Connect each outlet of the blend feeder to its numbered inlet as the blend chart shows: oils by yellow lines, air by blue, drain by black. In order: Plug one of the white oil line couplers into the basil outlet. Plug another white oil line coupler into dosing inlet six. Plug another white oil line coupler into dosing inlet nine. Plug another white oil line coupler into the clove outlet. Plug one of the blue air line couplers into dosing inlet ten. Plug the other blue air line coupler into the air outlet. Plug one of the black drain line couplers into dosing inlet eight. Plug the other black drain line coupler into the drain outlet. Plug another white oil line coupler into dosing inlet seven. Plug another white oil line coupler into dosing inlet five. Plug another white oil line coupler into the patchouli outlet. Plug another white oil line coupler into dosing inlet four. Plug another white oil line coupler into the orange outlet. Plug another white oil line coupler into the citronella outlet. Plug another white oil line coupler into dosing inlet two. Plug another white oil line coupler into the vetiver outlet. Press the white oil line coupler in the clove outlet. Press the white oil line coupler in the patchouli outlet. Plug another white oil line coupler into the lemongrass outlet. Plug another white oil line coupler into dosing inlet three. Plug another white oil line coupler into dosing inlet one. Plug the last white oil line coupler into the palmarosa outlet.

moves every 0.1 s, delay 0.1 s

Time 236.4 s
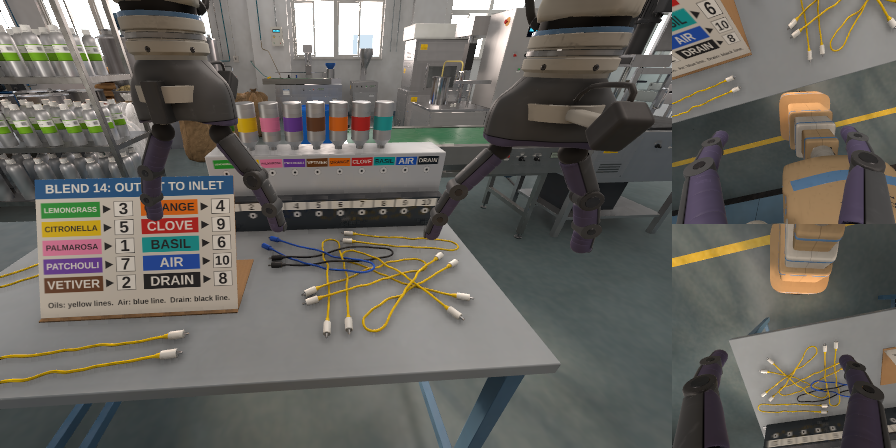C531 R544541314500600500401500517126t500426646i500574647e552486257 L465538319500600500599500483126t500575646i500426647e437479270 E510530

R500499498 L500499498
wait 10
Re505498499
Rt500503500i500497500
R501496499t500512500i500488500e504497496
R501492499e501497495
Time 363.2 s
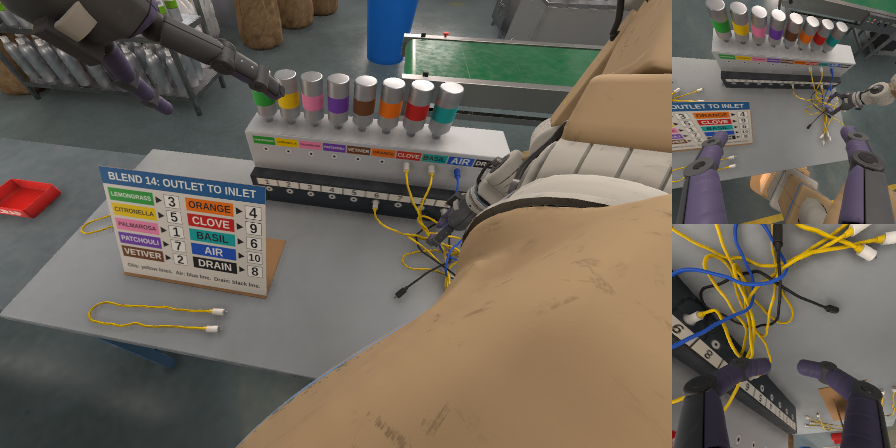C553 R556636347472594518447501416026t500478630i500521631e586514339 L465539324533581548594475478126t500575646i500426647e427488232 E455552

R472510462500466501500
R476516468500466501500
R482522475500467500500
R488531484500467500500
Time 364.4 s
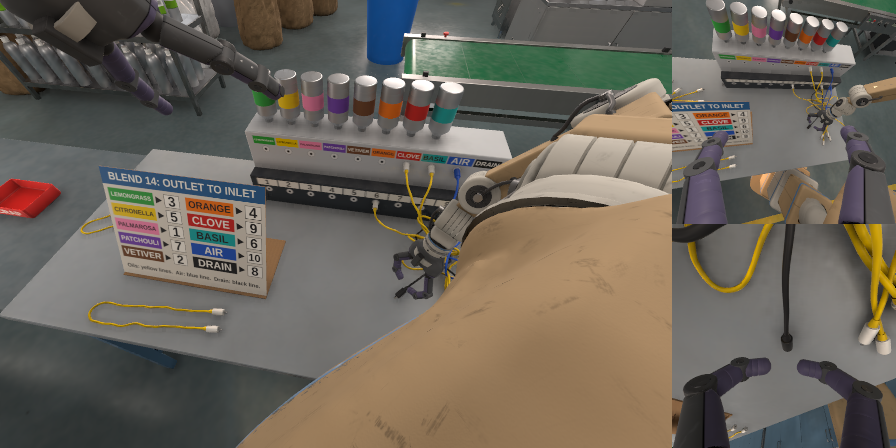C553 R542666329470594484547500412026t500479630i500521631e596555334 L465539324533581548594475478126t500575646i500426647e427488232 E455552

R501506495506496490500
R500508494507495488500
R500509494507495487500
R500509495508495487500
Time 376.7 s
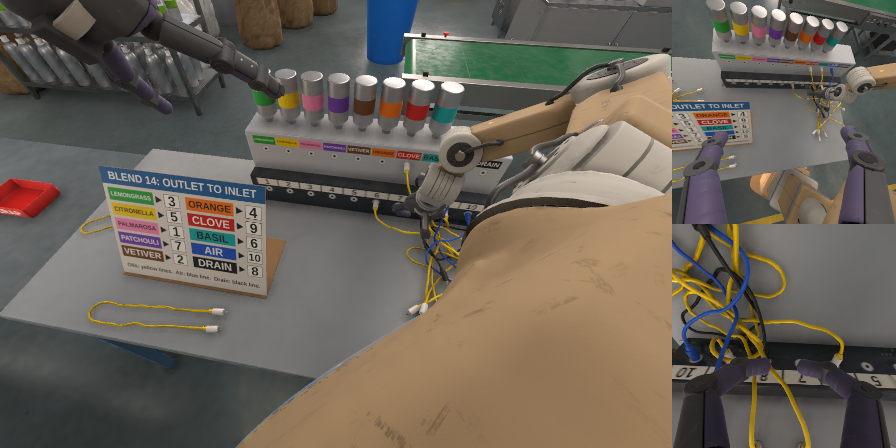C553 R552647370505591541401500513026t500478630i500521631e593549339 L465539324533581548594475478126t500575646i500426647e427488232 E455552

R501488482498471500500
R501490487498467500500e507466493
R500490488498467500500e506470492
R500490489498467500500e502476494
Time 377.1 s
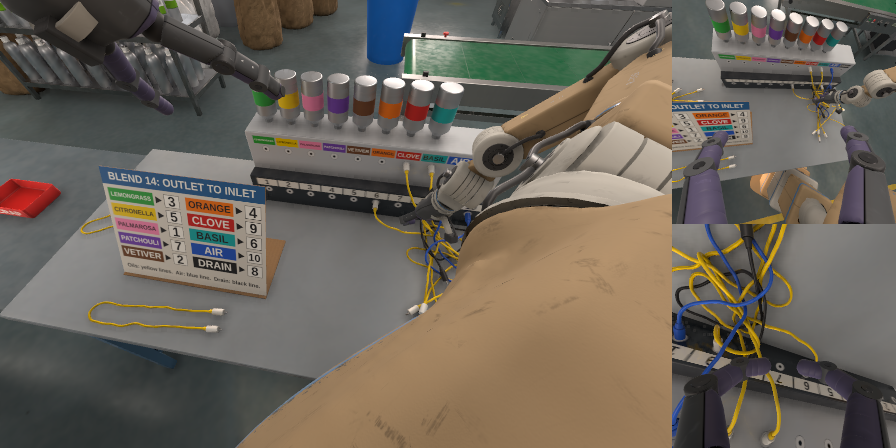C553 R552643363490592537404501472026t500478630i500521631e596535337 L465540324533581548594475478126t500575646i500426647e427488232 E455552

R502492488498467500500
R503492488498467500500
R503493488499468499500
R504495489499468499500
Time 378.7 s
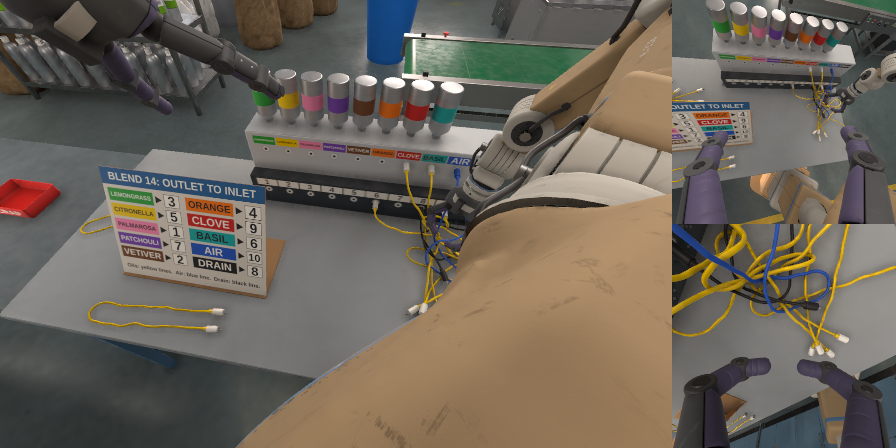C553 R562640346476596485556501417026t500478630i500521631e593520336 L465539324533582548594475478126t500575646i500426647e427488232 E455552

R507504491502467498500
R507504493502469499500
R507505493502469499500
R506507494502468499500
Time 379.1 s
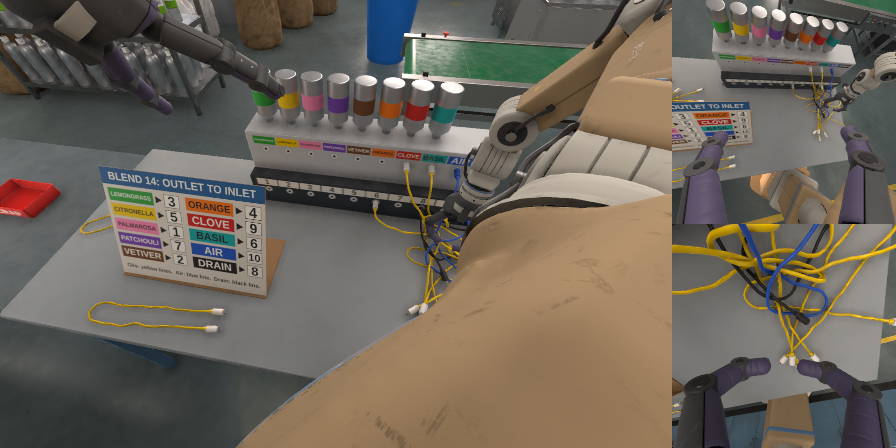C553 R565642343487597478587501451026t500478630i500521631e591523338 L465539324533582548594475478126t500575646i500426647e427488232 E455552

R506508495502468499500
R506509495502468499500
R506509495502468499500
R506510495502468499500
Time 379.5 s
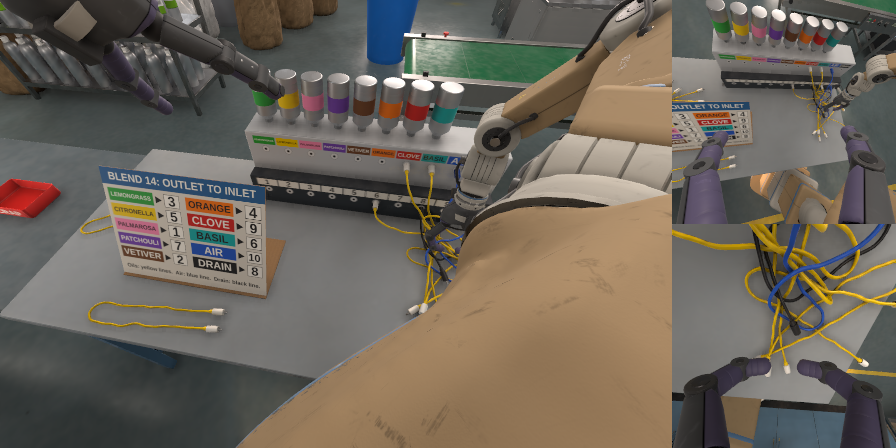C553 R568647341498597477600501495026t500478630i500521631e591529340 L465539324533582548594475478126t500575646i500426647e427488232 E455552

R506514496502471500500
R509530496502481500500
R511541495501491500500
R508530495
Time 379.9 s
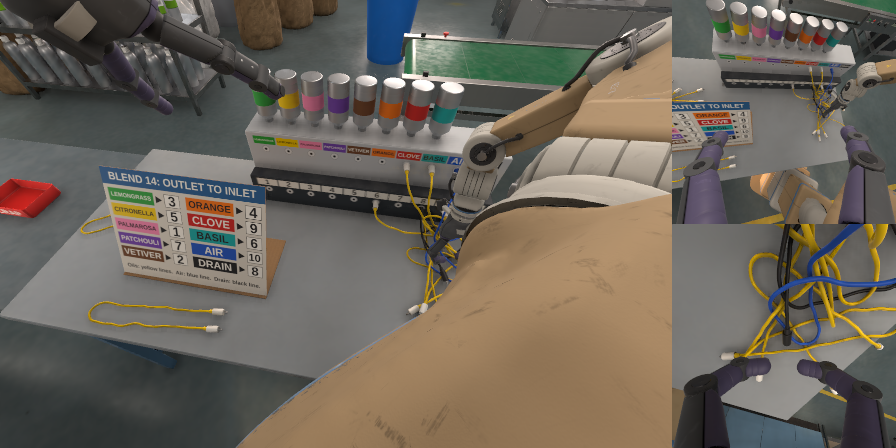C553 R571657340506598480596500529026t500478630i500521631e593540339 L465539324533581548594475478126t500575646i500426647e427488232 E455552

hold
hold
hold
hold
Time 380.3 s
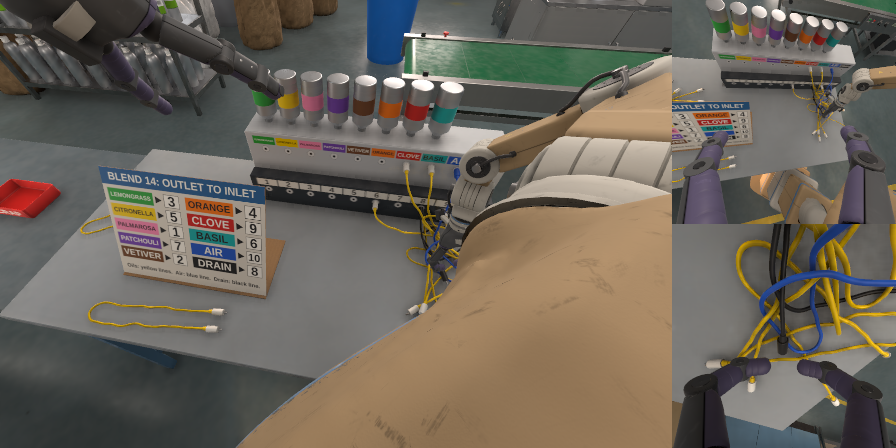C553 R572662340506598480595500530026t500478630i500521631e595549336 L465539324533581548594475478126t500575646i500426647e427488232 E455552

hold
hold
R501498498
R501498498
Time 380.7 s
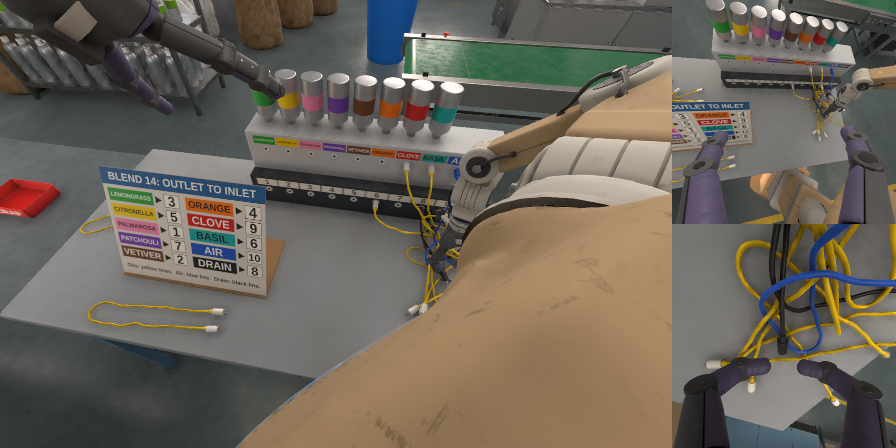C553 R572662340506598480595500530026t500478630i500521631e595549336 L465539324533582548594475478126t500575646i500426647e427488232 E455552

hold
hold
R500515497
R501530496500499500500
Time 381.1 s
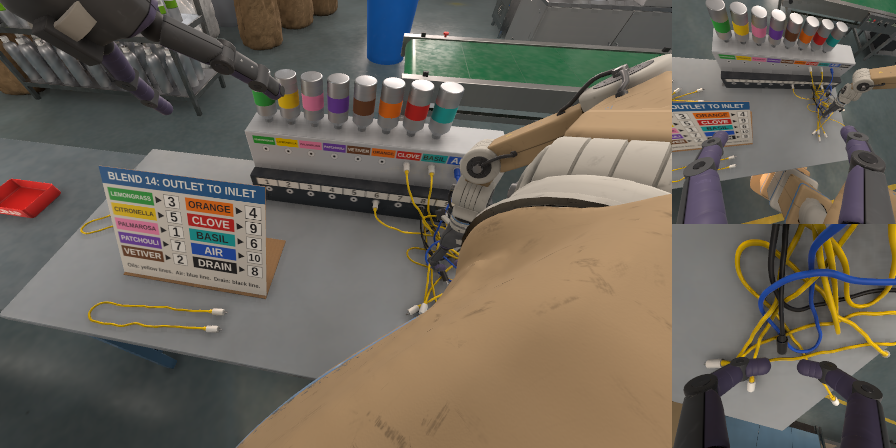C553 R573663340506598480595500530026t500478630i500521631e595549336 L465539324533581548594475478126t500575646i500426647e427488232 E455552

R501529496
R500517497
R500508497
R500504498
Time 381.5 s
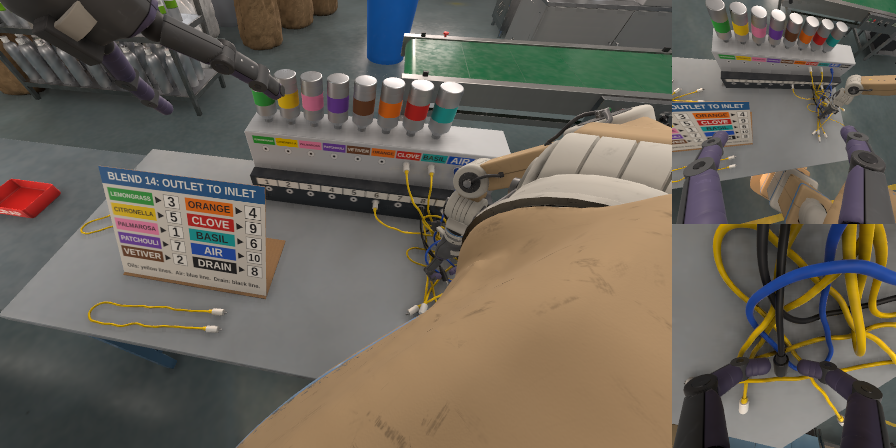C553 R573673339506598480595501531026t500478630i500521631e595562332 L465539324533582548594475478126t500575646i500426647e427488232 E455552

hold
hold
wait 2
Rt500505500i500495500
hold
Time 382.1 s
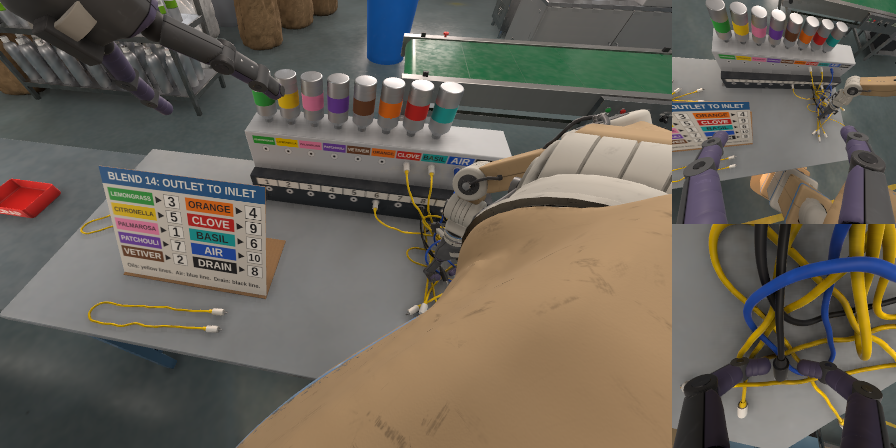C553 R573674339506598480595500531026t500478630i500521631e595563332 L465539324533582548594475478126t500575646i500426647e427488232 E455552

Ri500495500
Rt500503500i500495500
Ri500495500
Rt500503500i500495500
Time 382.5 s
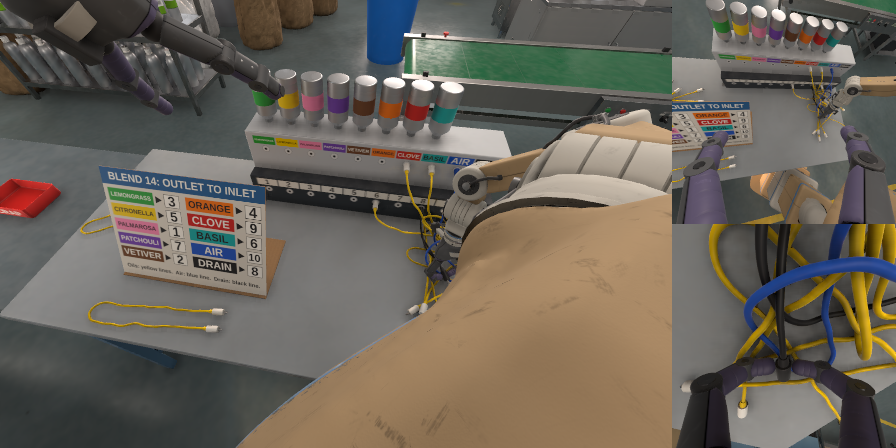C553 R573674339506598480595500531015t500484630i500515631e595563332 L465539324533582548594475478126t500575646i500426647e427488232 E455552

Rt500499499i500499499
Rt500506495i500489493
Rt500513491i500479485
Rt500518488i500473479
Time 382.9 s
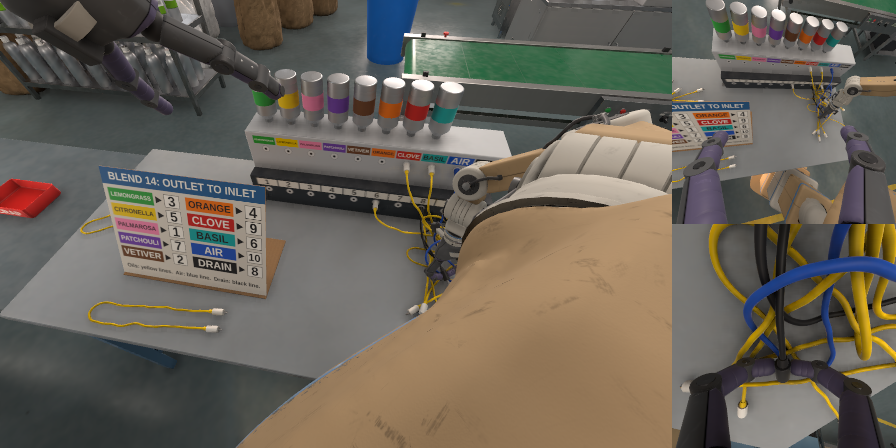C553 R573674339506598480595500531010t500485629i500512629e595563332 L465539324533582548594475478126t500575646i500426647e427488232 E455552

Ri500475482
Rt500517490i500475483
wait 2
Ri500474482
R500495499501501500500
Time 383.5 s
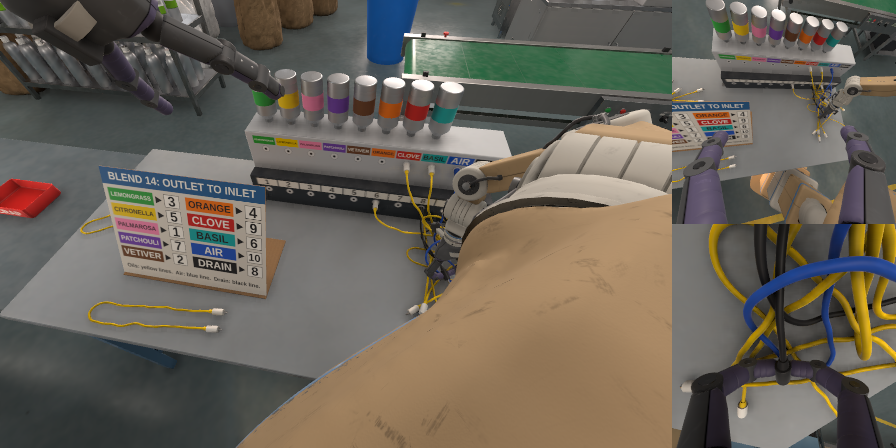C553 R573674339506598480595500531008t500487628i500511628e595563332 L465539324533581548594475478126t500575646i500426647e427488232 E455552

R500480499500506500500
R501466499499514500500
R502467499498522500500
R503475500498529500500
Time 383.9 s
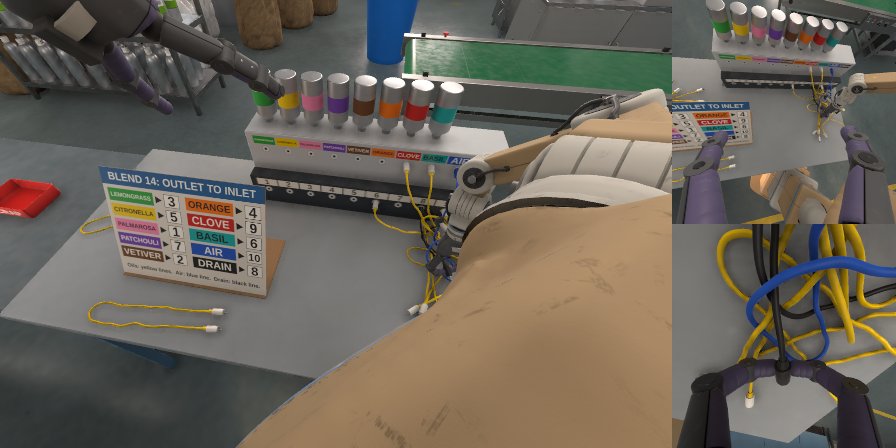C553 R573667339504598480598500522007t500487628i500511628e596555334 L465539324533582548594475478126t500575646i500426647e427488232 E455552

R505480501498533500500
R506481501497534501500
R507482502497534502500
R508482502498535502500
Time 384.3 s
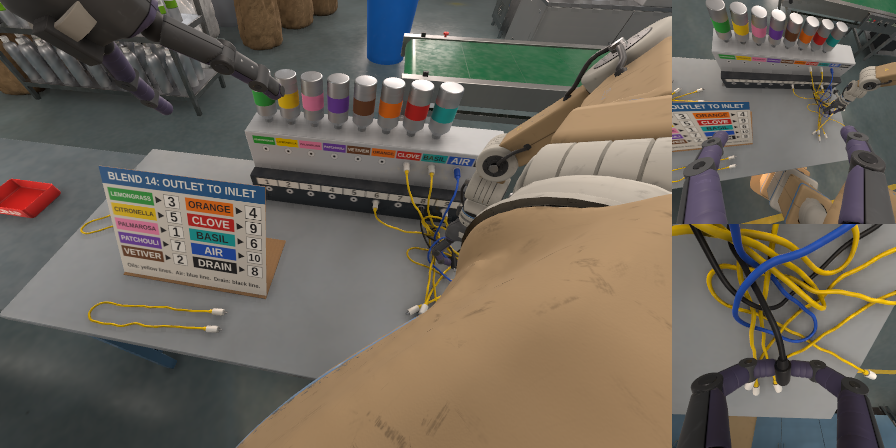C553 R574659339495597476598500478007t500487628i500511628e593539340 L465539324533582548594475478126t500575646i500426647e427488232 E455552

R510482503498535501500
R511483503498534502500
R511484503499534502500
R511484503499534502500
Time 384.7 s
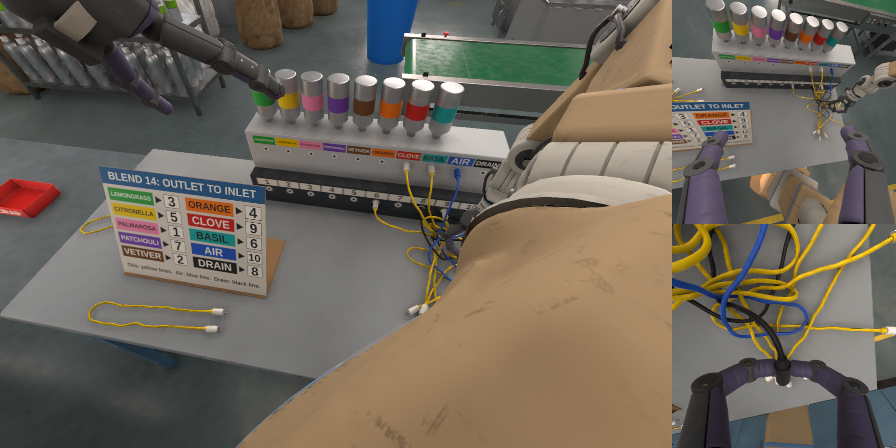C553 R578652341482596479575500434007t500486628i500511628e590529341 L465539324533581548594475478126t500575646i500426647e427488232 E455552

R510485504499533502500
R510485505499534503500
R510485505499534503500
R510485506500534503500
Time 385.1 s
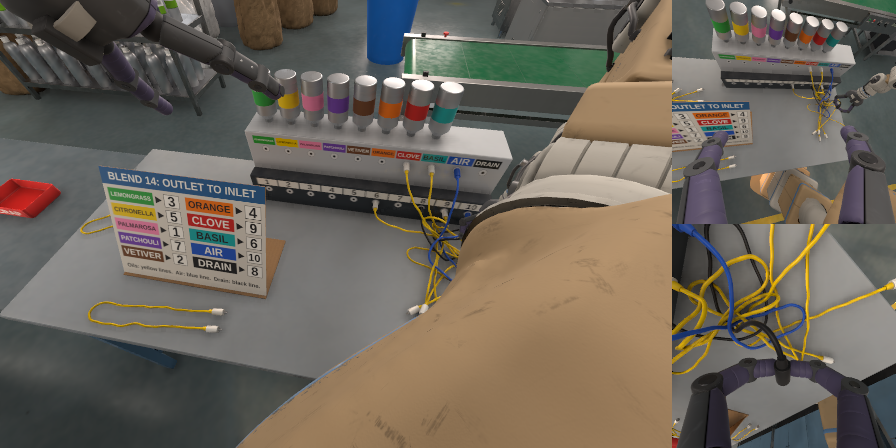C553 R581646344471595489536500407007t500486629i500511628e591524339 L465539324533581548594475478126t500575646i500426647e427488232 E455552

R510486506501533503500
R509486507501534503500
R508487508501533502500t500517488i500475483
R508487508501534502500
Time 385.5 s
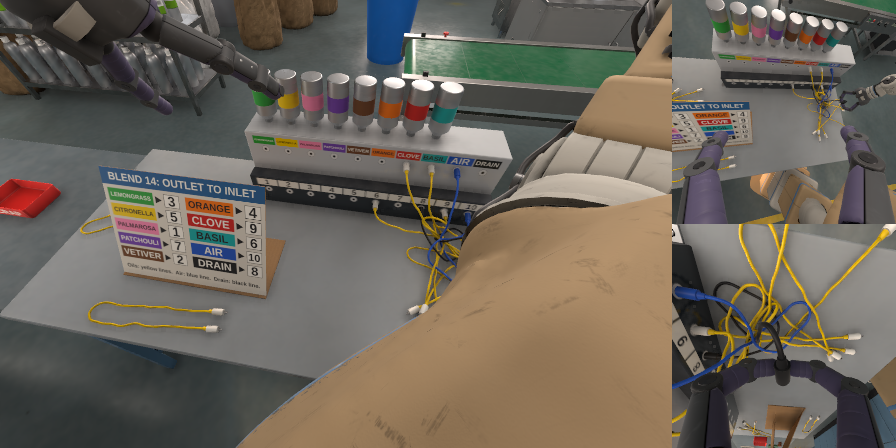C553 R585641348466594505487501401007t500486629i500511628e593520336 L465539324533581548594475478126t500575646i500426647e427488232 E455552

R508487508501534503500
R508487508501534503500
R508488509502533502500
R507489509502533502500
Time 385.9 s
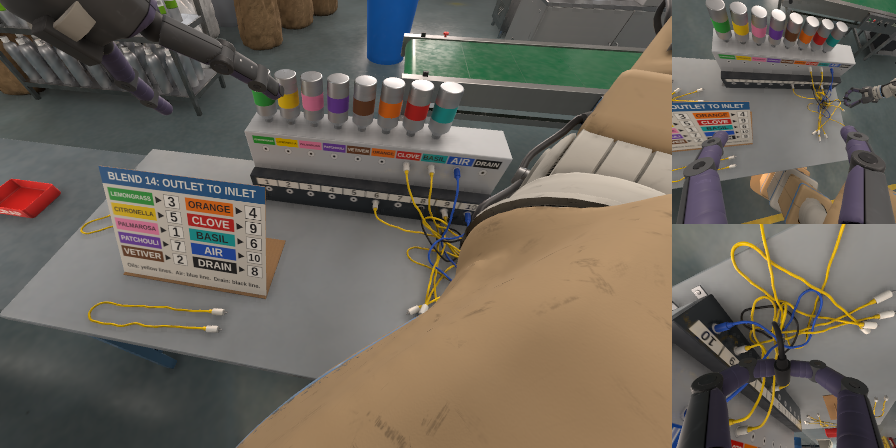C553 R589636352469592522442500419007t500486629i500511628e595517333 L465539324533582548594475478126t500575646i500426647e427488232 E455552

R506491510502533502500
R505492512502534501500
R504493513503533501500
R504494514503533500500
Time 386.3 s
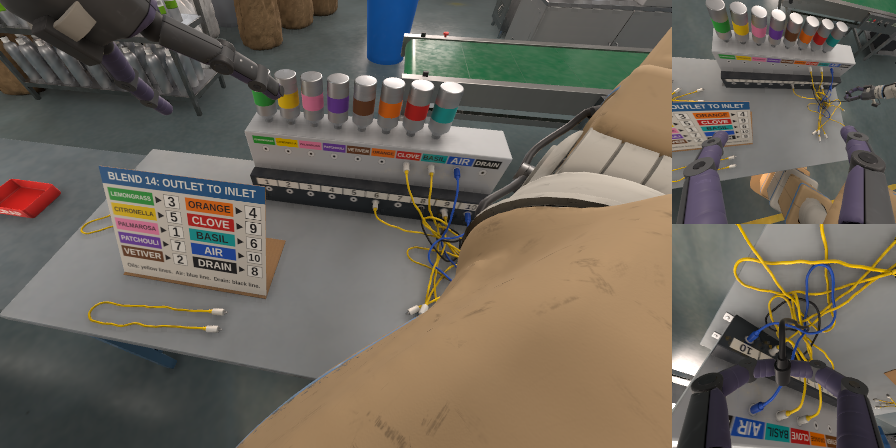C553 R592633358482591537410500455007t500486629i500511628e595514331 L465539324533582548594475478126t500575646i500426647e427488232 E455552

R504495514502533500500
R504496517502532500500
R506498527502525500500
R509501540502518500500
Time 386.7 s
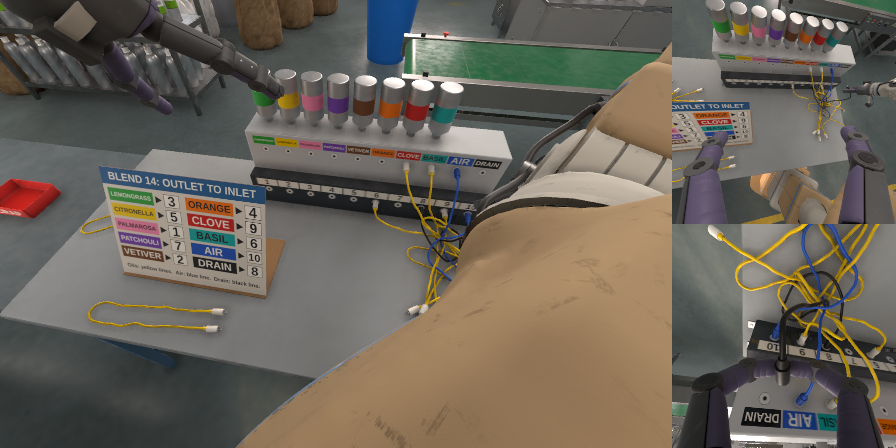C553 R594631365501590544400500502007t500486629i500511628e594511331 L465539324533582548594475478126t500575646i500426647e427488232 E455552

R511507550501509500500
R511511552
R507508534
R502501511
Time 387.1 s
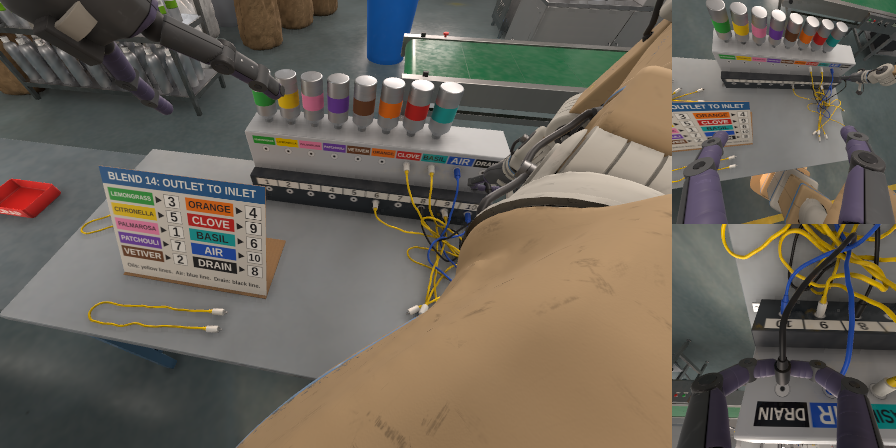C553 R598634385508589545402500518007t500486629i500511628e595518334 L465539324533581548594475478126t500575646i500426647e427488232 E455552

R500498499500500499500
hold
hold
hold
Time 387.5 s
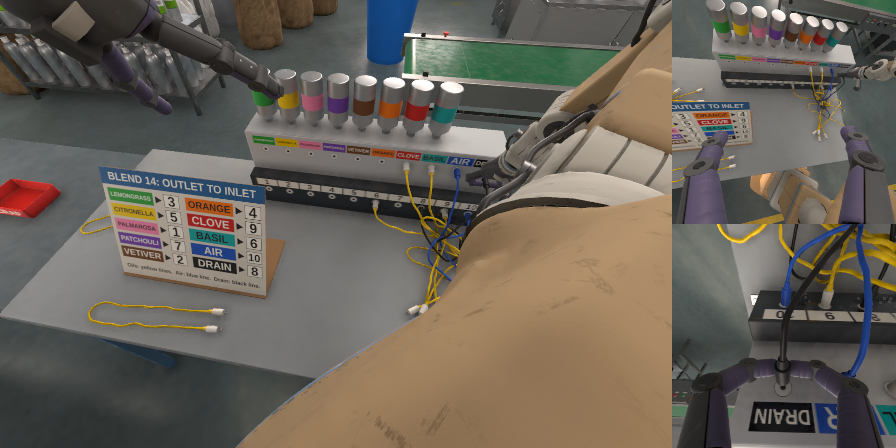C553 R599635388509589545402500518007t500486629i500511628e595520334 L465539323533581548594475478126t500575646i500426647e427488232 E455552

hold
hold
hold
hold
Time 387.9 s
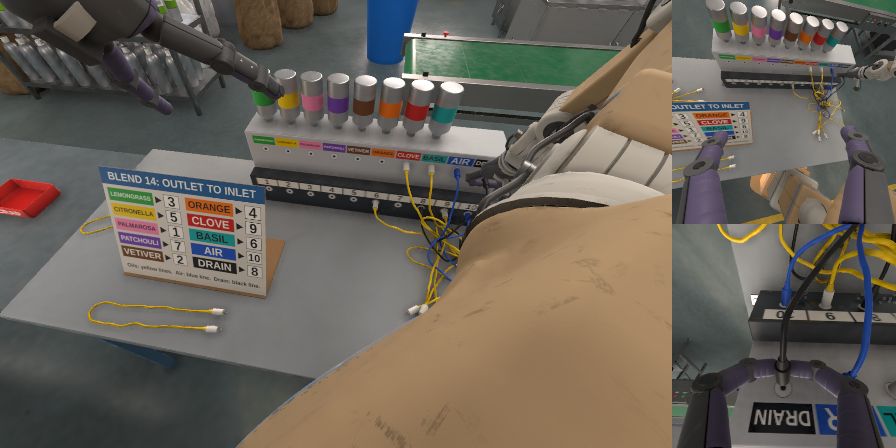C553 R599635388509589545402500518007t500486629i500511628e595520334 L465539324533582548594475478126t500575646i500426647e427488232 E455552

hold
hold
R500498499
hold
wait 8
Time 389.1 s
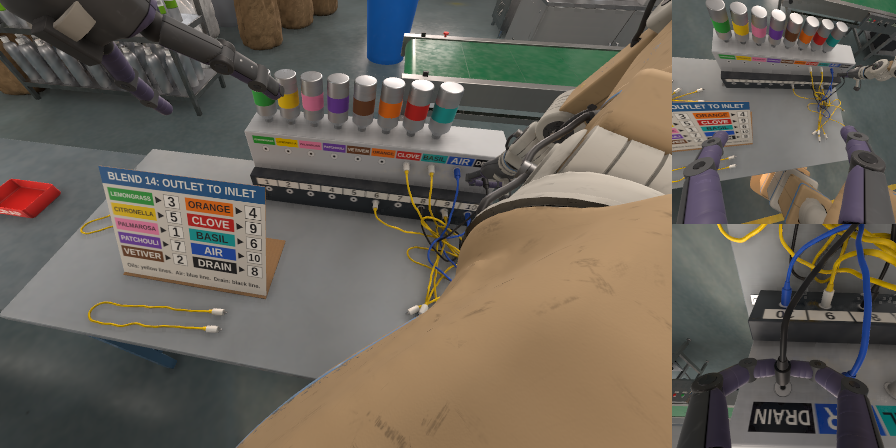C553 R599635388509589545402500518007t500486629i500511628e595520334 L465539324533581548594475478126t500575646i500426647e427488232 E455552

hold
hold
Rt500518487i500475484
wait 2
R500498502499501500500
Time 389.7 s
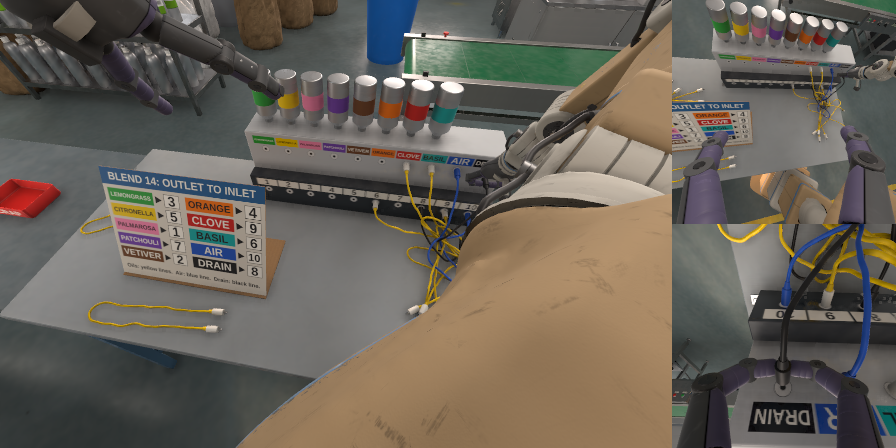C553 R599635388509589545402500518007t500487628i500511629e595520334 L465539324533581548594475478126t500575646i500426647e427488232 E455552

R500498505499502500500
R501498507499502501500
R501498506
R501498505
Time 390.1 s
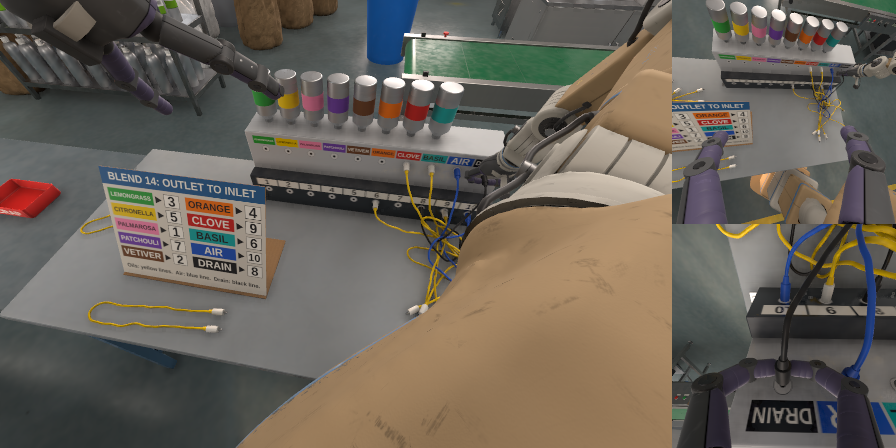C553 R599635391509590543402500520007t500487628i500511629e595521335 L465539324533581548594475478126t500575646i500426647e427488232 E455552

R501498503
R501498503
R501498503
R501498504
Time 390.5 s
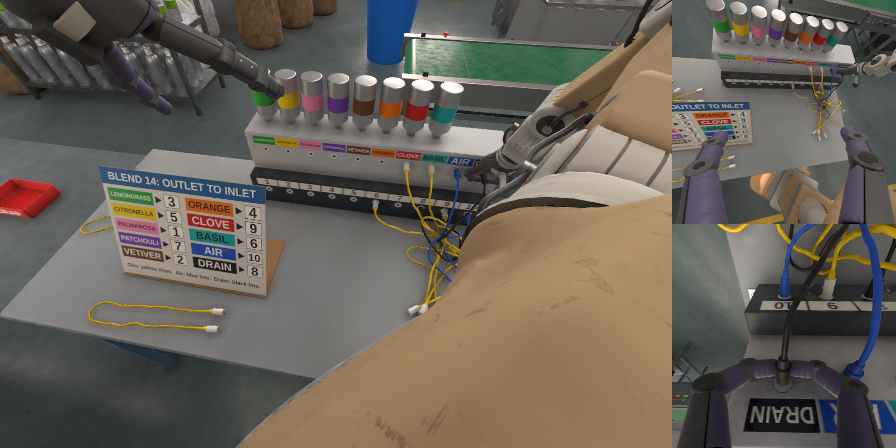C553 R599636393509590543402500520007t500487628i500511629e595522335 L465539324533581548594475478126t500575646i500426647e427488232 E455552

R501498505
hold
R501497504
hold
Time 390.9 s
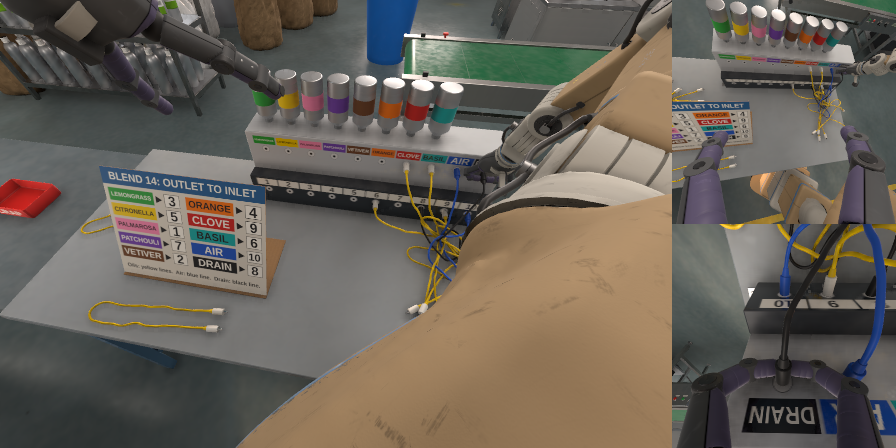C553 R600636394509590543402500520007t500487628i500511629e595523336 L465539324533581548594475478126t500575646i500426647e427488232 E455552

hold
hold
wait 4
R500498499
hold
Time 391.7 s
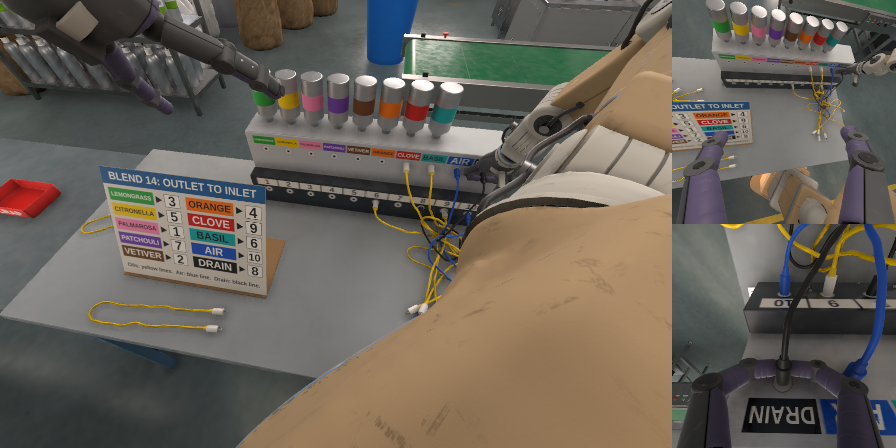C553 R600636394509590543402500520007t500487628i500511629e595523336 L465539324533581548594475478126t500575646i500426647e427488233 E455552

hold
R500498499
R500498498
hold
hold
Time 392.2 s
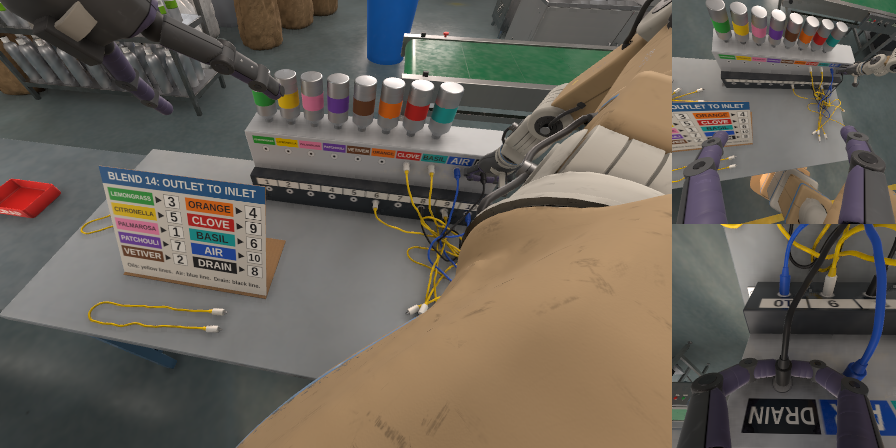C553 R599636394509590544402500520007t500487628i500511629e595523335 L465539324533581548594475478126t500575646i500426647e427488232 E455552

hold
hold
Rt500510494i500484492
Rt500501500i500497500
Rt500498500i500501500
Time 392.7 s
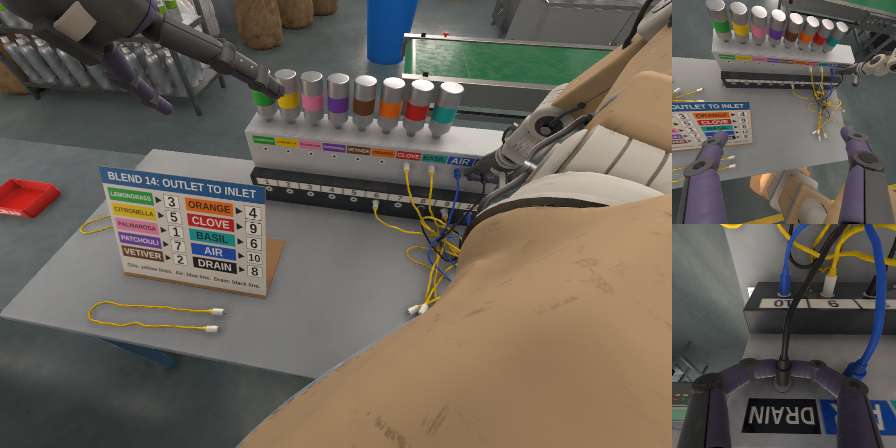C553 R599636394509590543402500520007t500487628i500511629e595523335 L465539324533581548594475478126t500575646i500426647e427488232 E455552

Rt500497499i500503499
Ri500502499
hold
Rt500499500
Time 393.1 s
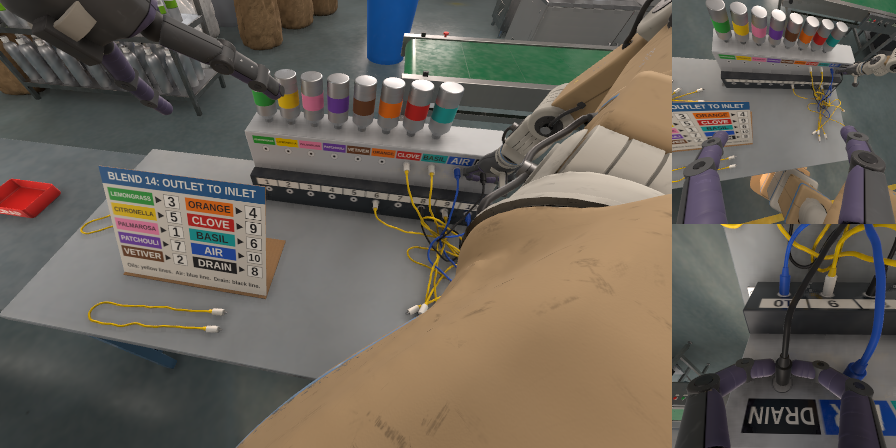C553 R599636394509590543402500520014t500483628i500514629e595523335 L465539324533582548594475478126t500575646i500426647e427488232 E455552

Rt500500501
R500497498
R500494499t500501500
R500493499t500505501i500502501
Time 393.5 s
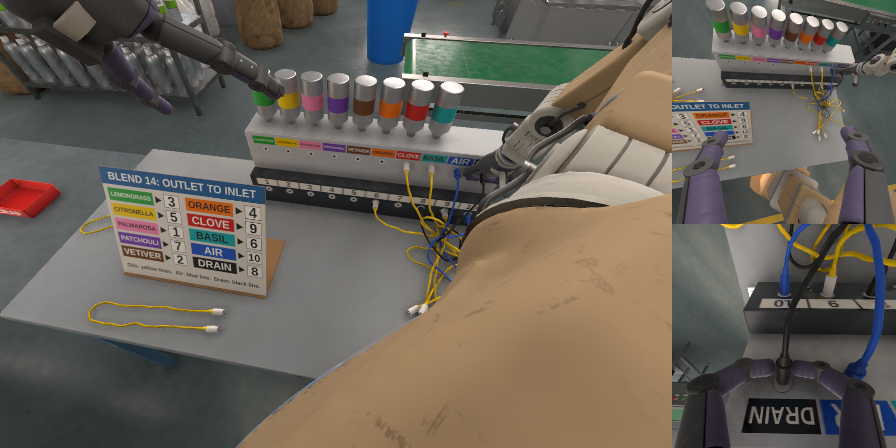C553 R600636394509590543402500520015t500483629i500515629e595523335 L465539324533581548594475478126t500575646i500426647e427488232 E455552

hold
R500497499t500499501i500501501
Rt500504497i500489495
Rt500511492i500478487
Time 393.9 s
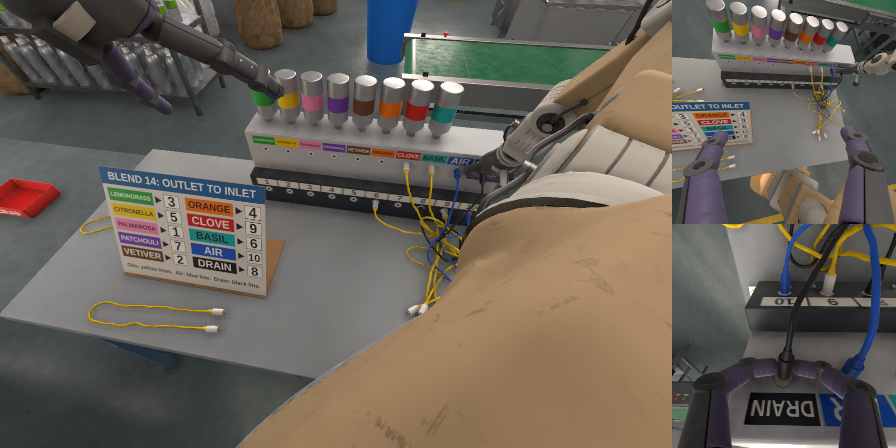C553 R600634394509590543402500520014t500486630i500516630e595522335 L465539324533581548594475478126t500575646i500426647e427488232 E455552

Rt500518488i500472480
Ri500475482
Rt500518488i500474482
hold
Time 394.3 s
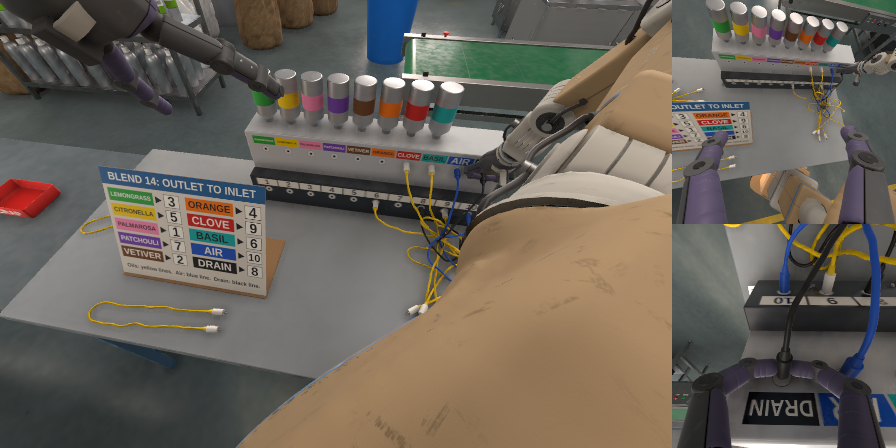C553 R599634394509590543402500520009t500486629i500512629e595522335 L465539324533582548594475478126t500575646i500426647e427488232 E455552

hold
hold
hold
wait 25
R501497497498498500500
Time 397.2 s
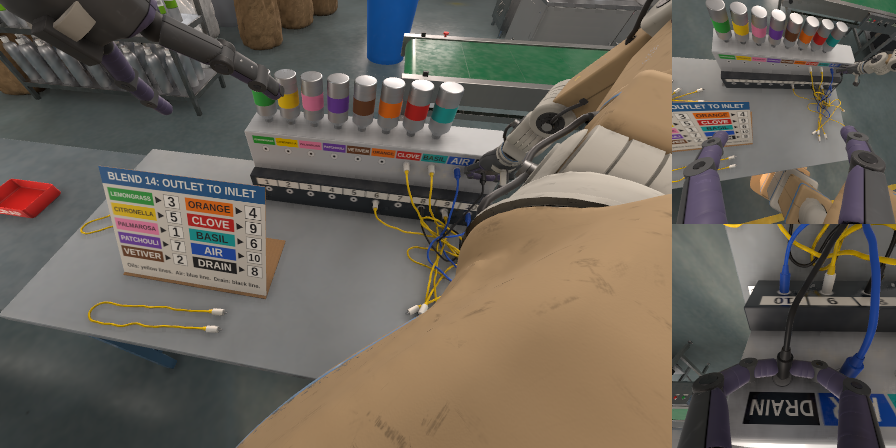C553 R599634394509590543402500520009t500487629i500513629e595522335 L465539324533581548594475478126t500575646i500426647e427488232 E455552

R501497497495496500500
R501497496494495501500
R501496498494495501500
R501497500496496501500
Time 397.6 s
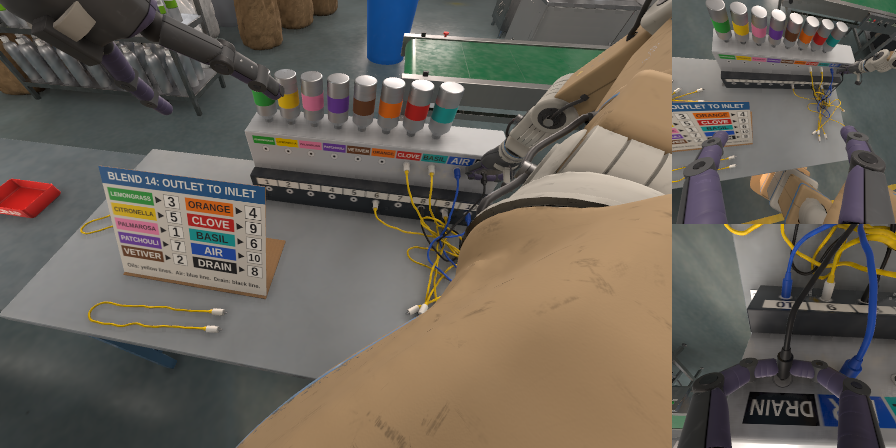C553 R600634393506593537401500515009t500487629i500513629e595521335 L465539324533581548594475478126t500575646i500426647e427488232 E455552

R501497504
R501497506
R501497507500500500500
R502497507
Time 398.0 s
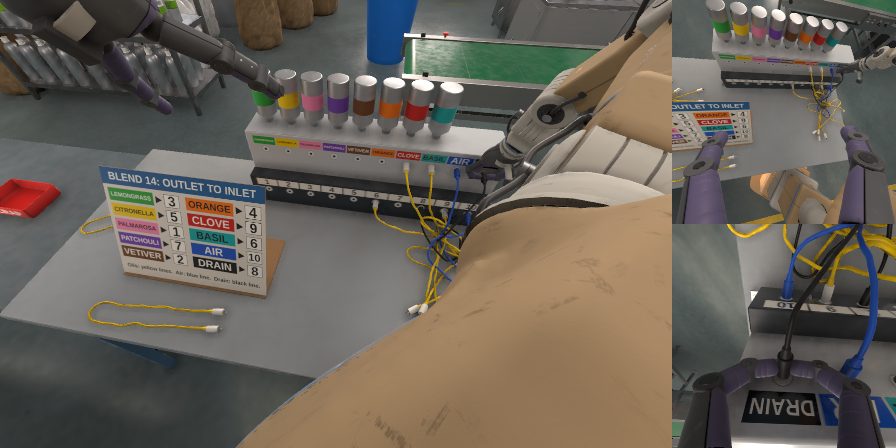C553 R600634394504594534401500512009t500487629i500513629e594522336 L465539324533581548594475478126t500575646i500426647e427488232 E455552

R502497508
R501497508
hold
R501497502
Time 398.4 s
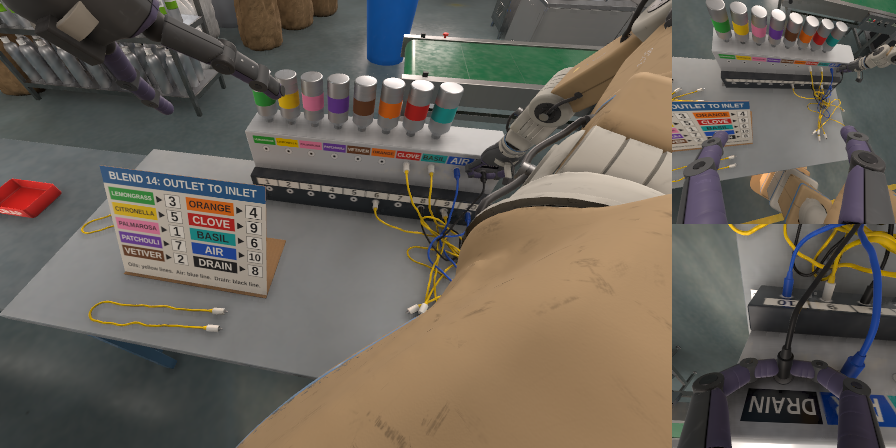C553 R600634396504594534401500512009t500487629i500513629e595524337 L465539324533581548594475478126t500575646i500426647e427488233 E455552

R499497496
R499497495
hold
hold
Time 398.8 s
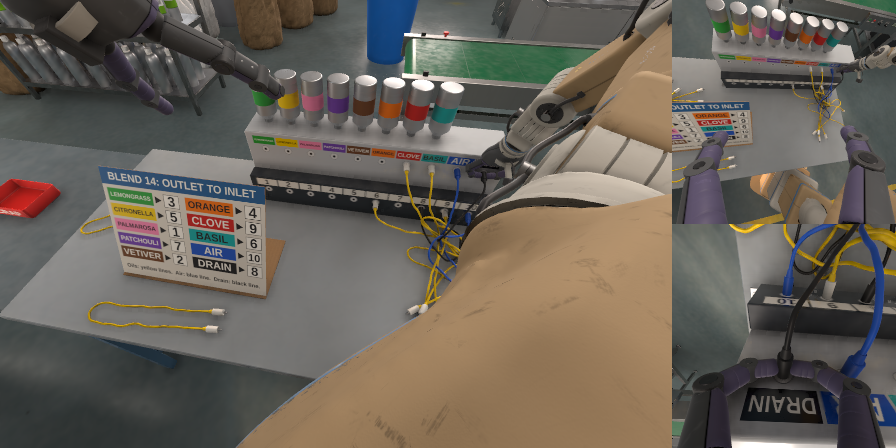C553 R600634395504594535401500512009t500487629i500513629e594523335 L465539324533582548594475478126t500575646i500426647e427488232 E455552

Rt500514491i500478486
Rt500506497i500490496
Rt500499500i500501500
Rt500497500i500502500
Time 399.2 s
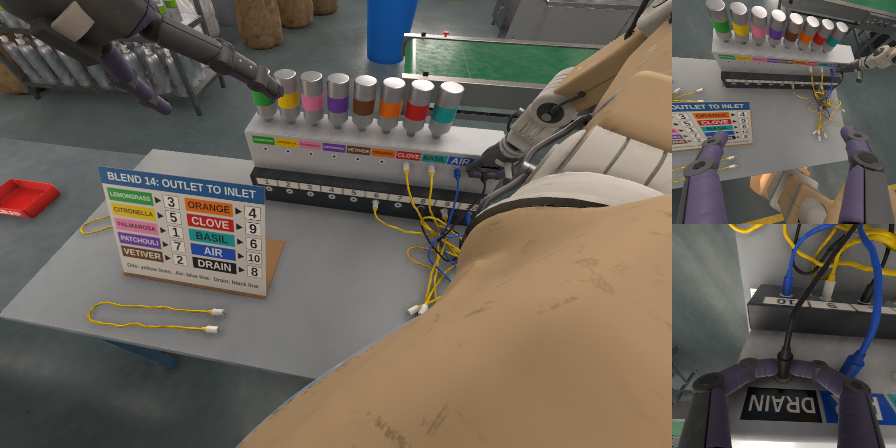C553 R600634395504594535401500512010t500486630i500513630e594522335 L465539323533581548594475478126t500575646i500426647e426488231 E455552

Rt500496499i500504499
Rt500493500i500507499
Ri500507500
Ri500504501
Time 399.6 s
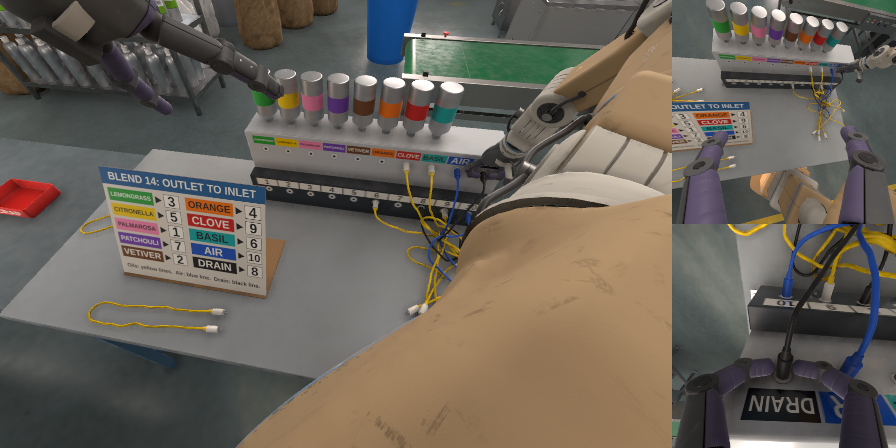C553 R600634394504594535401500512021t500480629i500518630e594522335 L465539323533581548594475478126t500575646i500426647e427488232 E455552

Rt500499500
hold
R500497496
R497491480500497499500
R494485461500493499500
